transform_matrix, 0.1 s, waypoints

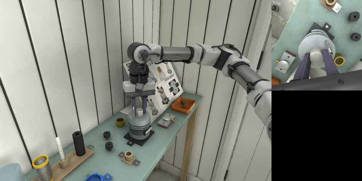R 669 99 118, 0 0 -100, 49 87 0, 29. Camera 276 469 445, 68 -61 -41, -67 -74 -2
matrix: -0.871 0.491 0.003 0.669 0.491 0.871 0.001 0.099 -0.002 0.002 -1.000 0.118; gripper: 0.029

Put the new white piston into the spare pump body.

matrix: -0.870 0.492 0.007 0.669 0.492 0.870 0.001 0.099 -0.006 0.004 -1.000 0.115; gripper: 0.046
